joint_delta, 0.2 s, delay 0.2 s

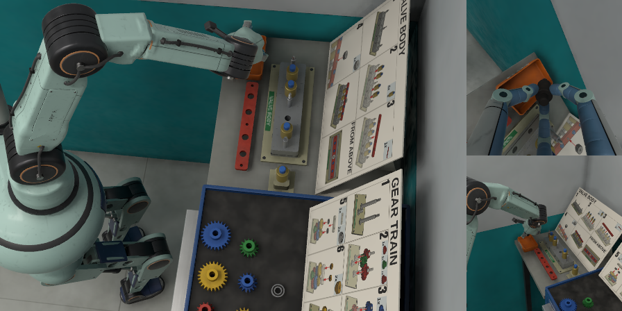R joints 7 12 107 56 47 -45, 513 90 97, 33 56 -76, 94 -10 33, 21, tips 0 -19 146, 16 9 146, -17 10 146. Torso joints 203. Base. Camera 170 -748 1458, 13 39 -91, 92 -40 -4

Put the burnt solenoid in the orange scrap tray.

R498517520531478457486t500519490i478487486m523484484
